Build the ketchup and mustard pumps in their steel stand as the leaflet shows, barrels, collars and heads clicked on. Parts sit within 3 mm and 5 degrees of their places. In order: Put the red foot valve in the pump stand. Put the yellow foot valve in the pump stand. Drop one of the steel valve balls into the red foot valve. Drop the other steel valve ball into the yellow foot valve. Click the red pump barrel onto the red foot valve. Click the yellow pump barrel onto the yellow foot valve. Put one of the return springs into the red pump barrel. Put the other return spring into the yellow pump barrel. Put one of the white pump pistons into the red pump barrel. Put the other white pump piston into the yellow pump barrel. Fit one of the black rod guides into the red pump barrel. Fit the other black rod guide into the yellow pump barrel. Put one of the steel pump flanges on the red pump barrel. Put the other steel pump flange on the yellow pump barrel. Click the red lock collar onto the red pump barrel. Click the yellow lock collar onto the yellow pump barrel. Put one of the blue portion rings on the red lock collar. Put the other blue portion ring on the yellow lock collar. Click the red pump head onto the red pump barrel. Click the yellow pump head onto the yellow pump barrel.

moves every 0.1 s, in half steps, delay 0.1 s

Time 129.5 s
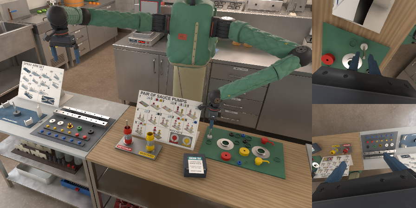C534 R390624520500600500403500523110e381596644 L587743541500600500523500597025e698628557

L503508503
hold
hold
L502498501500500500474
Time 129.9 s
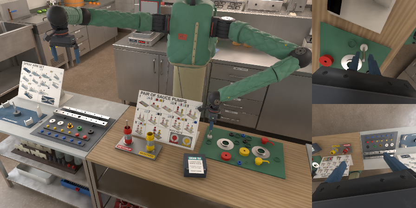C534 R390624520500600500403500523110e381596644 L587745541500600500523500597025e698630557

hold
hold
hold
hold
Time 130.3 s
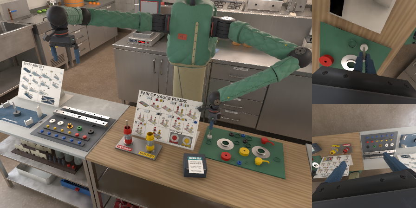C534 R390624520500600500403500523110e381596644 L587745541500600500523500597008e698630557

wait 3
L504480502
L502458501e499476497
L500428500
L499404497500498500500
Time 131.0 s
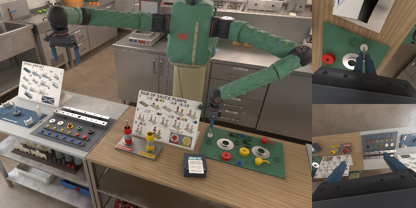C534 R390624520500600500403500523110e380596644 L587739541500600500523500597008e699628557

L494392487502496501500
Re509504478 L486398475502492501500e493456495
L474420453500486500500e473462481
Re509506478 L462448435500480500500e453478466
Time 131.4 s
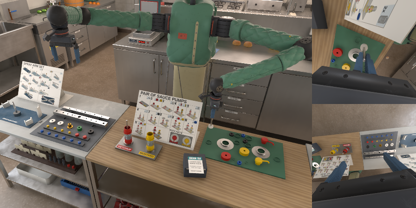C534 R390624520500600500403500523110e380596644 L585719537500600500519500598008e701618559

L445470424500476500500e434490456
L430486422500472500500e415502448
L414486431500472500500
L408492445498472499500
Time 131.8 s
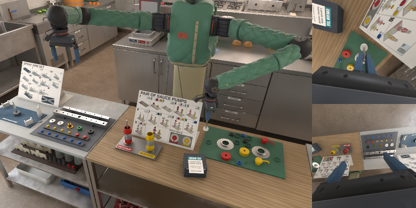C534 R390624520500600500403500523110e380596644 L572714521500600501501499600008e690614552

L398486459497472501500
L394488470497470501500e390508453
L392490480499470502500e384506457
L389490485499470502500
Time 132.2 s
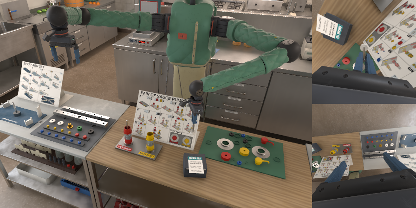C534 R390624520500600500403500523110e380596644 L551712512500600500480500598008e670615542

L389492492500472500500
L387488495500472500500e384516472
L389490502499472502500e380510477
L387490506497470501500
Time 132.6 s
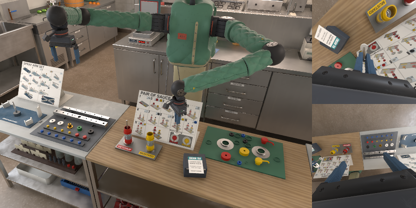C534 R390624520500600500403500523110e380596644 L527710510500600501460499592008e648616536

L389490507497470501500
L391490508499472502500e380516492
L397496508500474500500
L412500505500478500500
